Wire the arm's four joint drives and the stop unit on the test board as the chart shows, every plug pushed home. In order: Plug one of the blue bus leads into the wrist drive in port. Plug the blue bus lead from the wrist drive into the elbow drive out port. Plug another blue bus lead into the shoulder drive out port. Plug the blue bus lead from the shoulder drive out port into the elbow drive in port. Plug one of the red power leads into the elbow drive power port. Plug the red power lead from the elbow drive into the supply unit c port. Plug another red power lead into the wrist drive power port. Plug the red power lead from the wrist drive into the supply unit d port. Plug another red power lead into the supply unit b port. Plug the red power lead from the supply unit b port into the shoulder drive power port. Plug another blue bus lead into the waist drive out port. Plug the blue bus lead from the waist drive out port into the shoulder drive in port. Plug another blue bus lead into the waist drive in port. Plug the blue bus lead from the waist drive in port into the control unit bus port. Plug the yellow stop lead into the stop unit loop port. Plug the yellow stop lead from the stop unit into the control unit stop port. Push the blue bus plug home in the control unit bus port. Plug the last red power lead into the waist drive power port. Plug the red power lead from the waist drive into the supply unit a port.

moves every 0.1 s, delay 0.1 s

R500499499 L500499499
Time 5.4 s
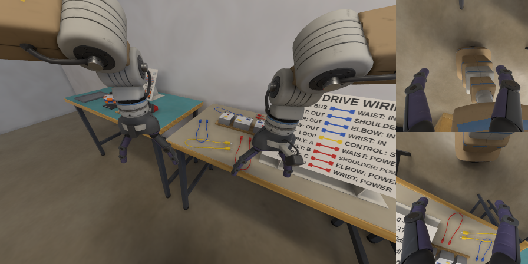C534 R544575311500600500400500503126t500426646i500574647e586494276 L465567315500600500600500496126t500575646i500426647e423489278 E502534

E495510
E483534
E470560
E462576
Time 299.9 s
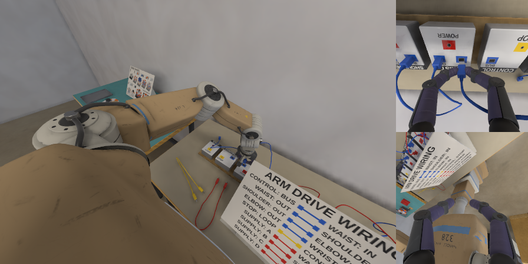C544 R605561219461591514508519402028t500477646i500522646e604498160 L563651351521595522421503561009t500512645i500487646e503551336 E550544

L499504500
L498503500
L498503500
L498502500
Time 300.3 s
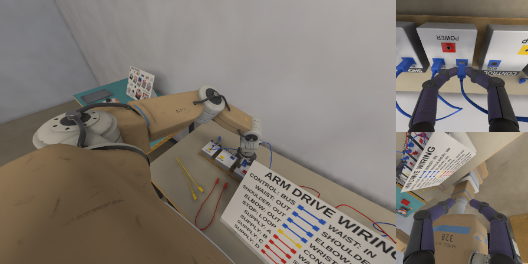C544 R605561219461591515508519402028t500477646i500522646e604498160 L563654351521595522421503561009t500512645i500487646e504553335 E550544

hold
hold
hold
L498507501
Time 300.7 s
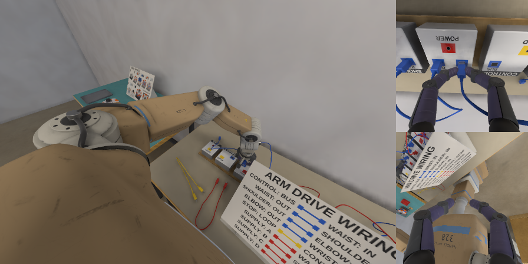C544 R605561219461591515508519402028t500477646i500522646e605498161 L563654352521595522421503561009t500512645i500487646e504554335 E550544

L499513501
L500514502
L499515502t500469480i500545467
L498511502
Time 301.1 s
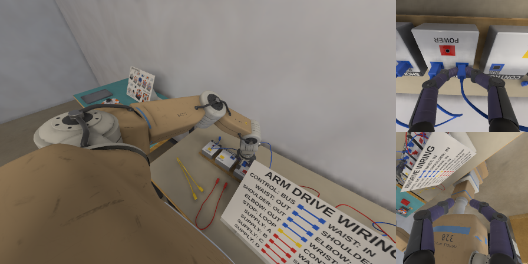C544 R605561220462591515508519402028t500477646i500522646e605499162 L564657352521595522421503561009t500513645i500488645e505557334 E550544

L497511501
L496511501
L496509500
L496505499
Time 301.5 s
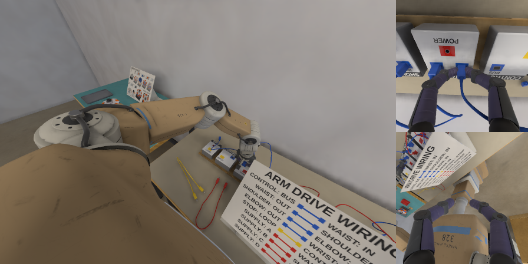C544 R606561220461591515508519402028t500477646i500522646e605498163 L564657353521595522421504561009t500512644i500487645e505557335 E550544

L497501499
L497500499
hold
hold
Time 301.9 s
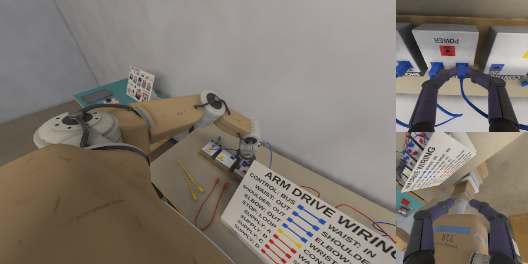C544 R605561220461591514508519402028t500477646i500522646e605498161 L563657352521595522421504561009t500512644i500487645e504556334 E550544

hold
L497499500
L497497500
L497497500
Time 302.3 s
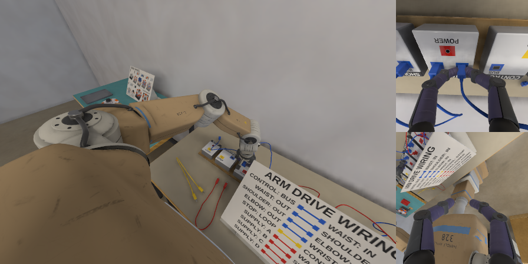C544 R605561219461591514508519402028t500477646i500522646e604498161 L563657351521595522421504561009t500512644i500487645e504556334 E550544

Lt500475487i500537478
L497499500t500491497i500514495
L497500500t500501500i500499500
Lt500503500i500497500
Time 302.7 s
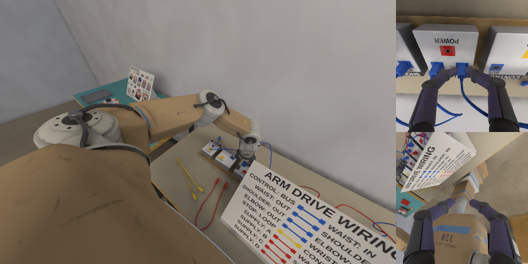C544 R605561219461591515508519402028t500477646i500522646e604498160 L563657351521595522421504561010t500513645i500486646e504556335 E550544

Lt500505500i500496500
L497497499
L497491498t500502500
L495481496
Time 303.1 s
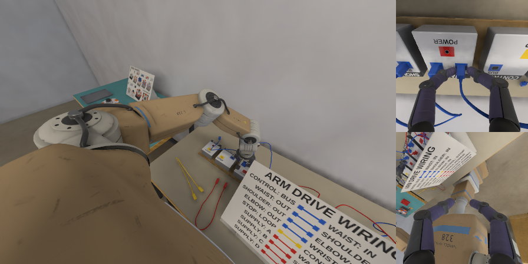C544 R605561219461591514508519402028t500477646i500522646e604498160 L562657351521595522421503561019t500518645i500482646e504556335 E550544

L493472494t500501500i500498500
L492469493t500502500
L492470493t500503501i500497500
L494481496t500503501
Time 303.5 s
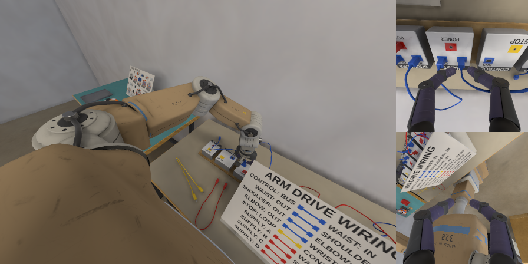C544 R605561219461591514508519402028t500477646i500522646e604498160 L560645349521595522421504561022t500519645i500481646e501549339 E550544

L498492499
Le505498497
hold
hold
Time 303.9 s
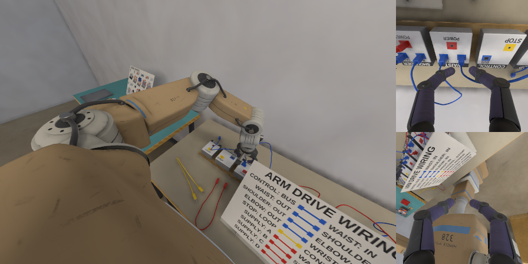C544 R605561219461591514508519402028t500477646i500522646e604498161 L560641348521595522421503561026t500521646i500479646e500544340 E550544

L497488498t500502500i500499500
L496478497498499497500
L496475499494496489500
L497478502490493480500
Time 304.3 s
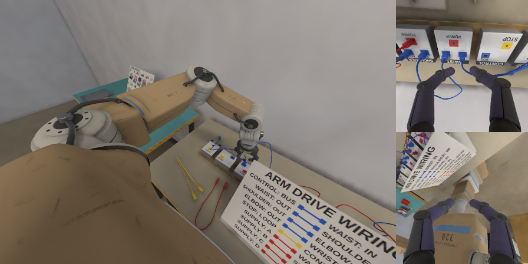C544 R605560219461591515508519402028t500477646i500522646e604498161 L559636347524595520420508560029t500523646i500478646e497541342 E550544

L497481507487488474500
L496486512486483471500e440514522
L497493514487478471500
L499497515489475472500
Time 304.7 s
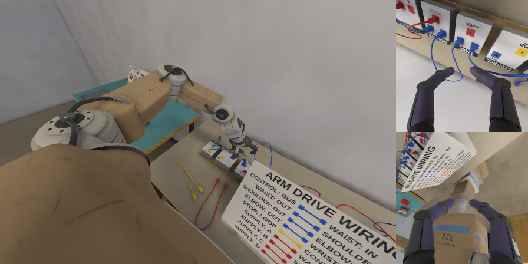C544 R605560219461591514508519402028t500477646i500522646e605498160 L559629350555583513420547538029t500523646i500478646e476543353 E550544

L499500516491472475500
L498501517493470477500
L496500516494472481500
L495499514496475484500e497520495
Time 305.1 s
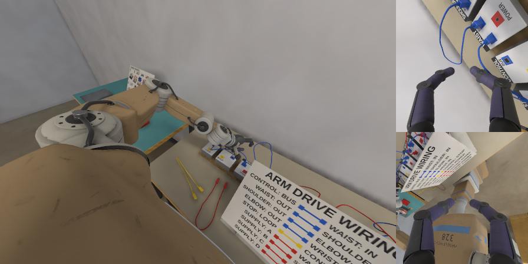C544 R605560219461591514508519402028t500477646i500522646e605498161 L560629357571565527432573504029t500523646i500478646e462555354 E550544

L495499511497480488500
L496499507498486491500
L497499504499492495500
L498499501500497498500
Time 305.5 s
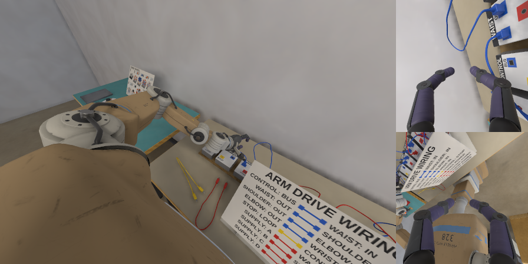C544 R605560219461591514508519402028t500477646i500522646e605498161 L558628363571554545448583481029t500523646i500478646e460561352 E550544

hold
hold
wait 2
L500499499
L500499498
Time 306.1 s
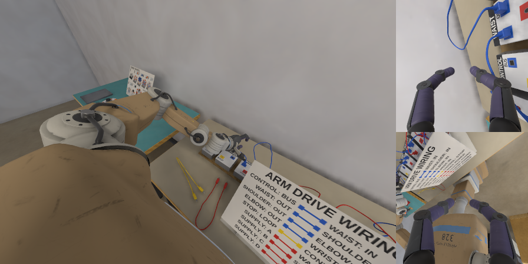C544 R605560219461591514508519402028t500477646i500522646e605498161 L558628363570553547450584479029t500523646i500478646e460562352 E550544

hold
hold
hold
B499503497
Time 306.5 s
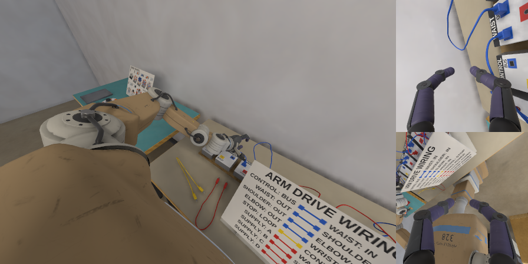C544 R605560219461591514508519402028t500477646i500522646e605498161 L558628363570553547450584480029t500523646i500478646e461562352 E550544

B497513486
B494526471
L496499502 B492537458
B491546448
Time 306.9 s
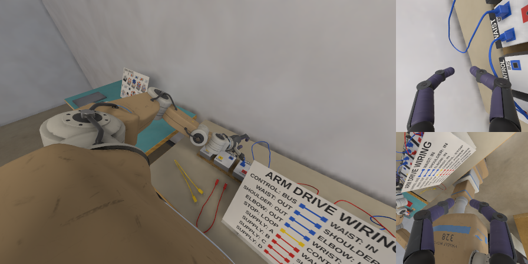C544 R604561220461591515508519402028t500477646i500522646e606498162 L557628363570553547450584480029t500523646i500478646e458562351 E550544

B490548445
B490548445
B491542452
B493534462
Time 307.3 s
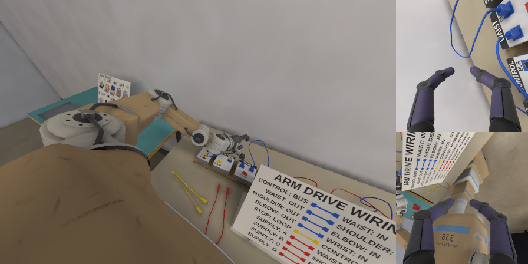C544 R605560219462591515508519402028t500477646i500522646e609498161 L559628363571553547450584480029t500523646i500478646e461562349 E550544

B496521477
hold
hold
hold
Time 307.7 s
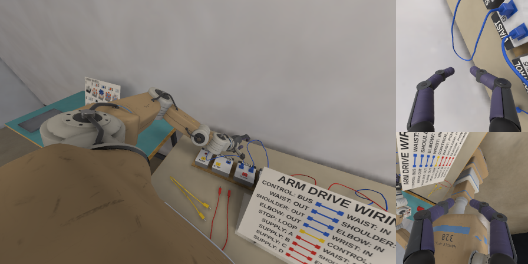C544 R606560219462591514508519402028t500477646i500522646e606498160 L559628362570553547450584479029t500523646i500478646e462562351 E550544

hold
hold
hold
hold
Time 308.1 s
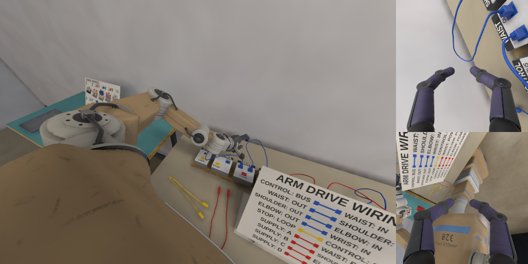C544 R605560219461591514508519402028t500477646i500522646e605498161 L558628363570553547450584480029t500523646i500478646e461562352 E550544

hold
hold
hold
L497498504498493496500
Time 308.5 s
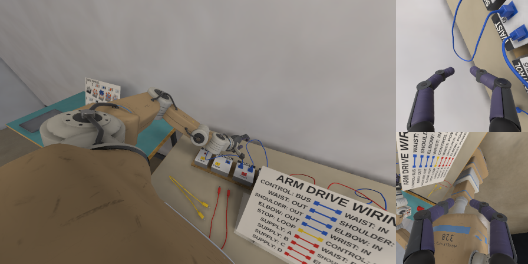C544 R605561219461591514508519402028t500477646i500522646e605498161 L558628363570553547450584480029t500523646i500478646e461562352 E550544

L494498509496486492500
L491499514495479489500
L488499517493473486500
L485501520490468484500e509518491
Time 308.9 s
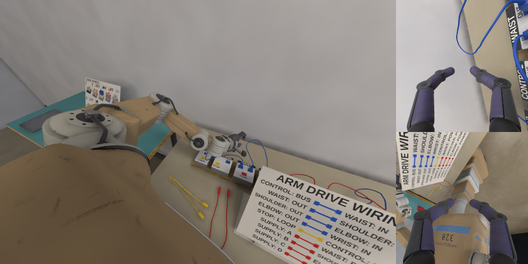C544 R605560219461591514508519402028t500477646i500522646e605498161 L556628368564548560468587464029t500523646i500478646e461566350 E550544

L483503522488467483500e508519490
L480506523486466482500e503521489
L477510522485467482500
L475513522485467481500
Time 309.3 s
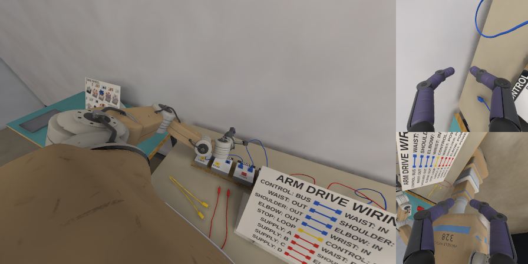C544 R605560219461591514508519402028t500477646i500522646e604498161 L548630378542549576513580442029t500523646i500478646e463574346 E550544

L473515521485467481500
L473517519485468482500
L473519518485468482500
L473520518485468480500
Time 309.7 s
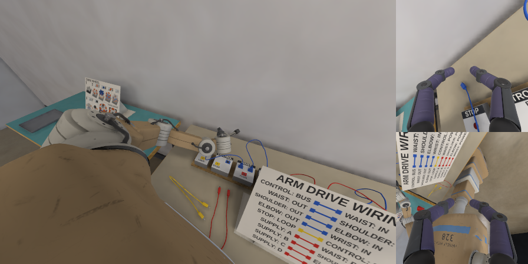C544 R605560219461591514508519402028t500477646i500522646e605498161 L538637386522557579556559442029t500523646i500478646e460585339 E550544

L475520517486468480500
L477520515486469480500
L478520512486469480500e512514480
L478520509488472483500
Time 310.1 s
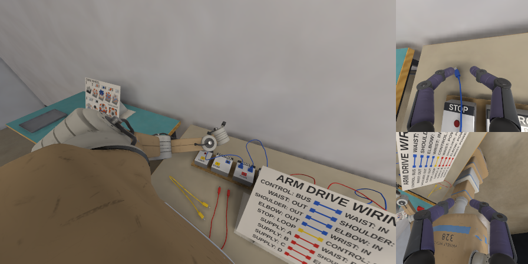C544 R605560219461591514508519402028t500477646i500522646e605498161 L525648394503573569594522473029t500523646i500478646e461596328 E550544

L480520507490476486500
L485521506493483490500
L491519504496490494500
L495511502498495497500
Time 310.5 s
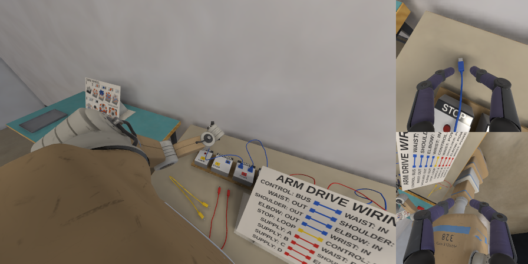C544 R605561219461591514508519402028t500477646i500522646e605498161 L518657397497581558600503501029t500523646i500478646e466599322 E550544

hold
hold
hold
L501507502505501502500
L502516504510501504500
